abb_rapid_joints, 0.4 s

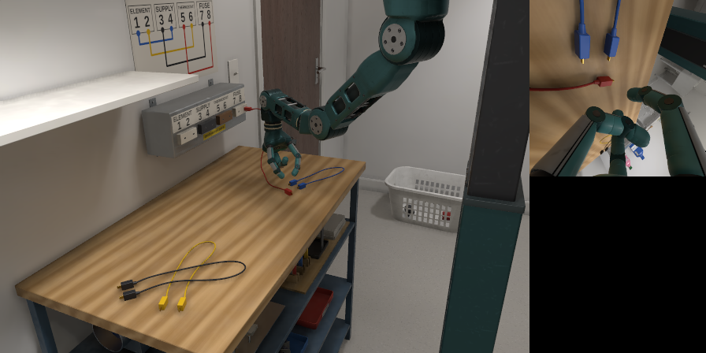R joints 30 40 61 1 -103 -167, 450 -184 64, -49 46 -74, -54 51 67, 35, tips 0 30 106, 21 12 153, -20 12 152. Torso joints 718. Base. Camera -57 1010 603, 40 -83 -39, -90 -43 -4
MoveAbsJ [29.9,40.5,60.9,0.6,-103.5,-166.5], vmax, fine, tool0;
g_MoveTo 35.0;
Set_thumb [0.0,29.7,106.3];
Set_index [20.7,12.0,152.5];
Set_middle [-20.5,11.8,152.4];
Set_torso [718.2];
Set_base [0.0,0.0,0.0];

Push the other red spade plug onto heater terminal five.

MoveAbsJ [29.8,40.5,60.1,0.6,-102.8,-166.5], vmax, fine, tool0;
Set_index [20.5,12.0,151.9];
Set_middle [-20.7,12.0,152.5];
